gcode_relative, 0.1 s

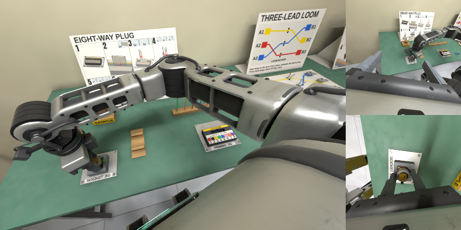R 347 113 48, 0 0 -100, 100 9 0, 40. L 207 334 387, 72 -47 -51, -58 -81 -8, 110. Base. Head -29 50. Camera 107 -37 445, 56 -31 -77, -48 -88 0

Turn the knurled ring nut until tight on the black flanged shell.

T1 G91 G1 X0.4 Y-0.3 Z0.2 A-0.1 B-0.1 C11.4 S40.2
